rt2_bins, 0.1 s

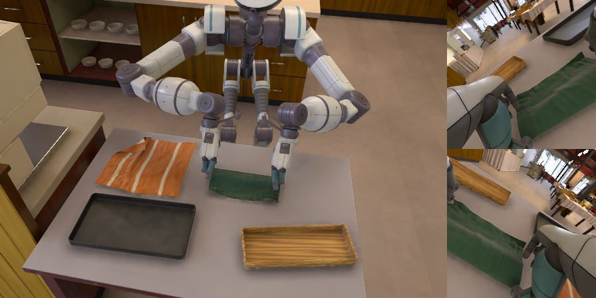R 823 -181 37, 0 1 -100, 98 -18 0, 41, tips 21 16 146, 22 100 148, 9 55 93. L 869 63 37, 0 0 -100, -98 19 0, 40, tips 21 -16 147, 22 -100 148, 9 -54 93. Base. Camera 1760 -144 997, -74 0 -67, -1 100 2

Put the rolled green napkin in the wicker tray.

0 128 128 123 128 128 128 166 128 128 128 128 128 128 128 128 128 128 128 123 127 128 129 169 128 128 128 128 128 128 128 128 128 128 128 128
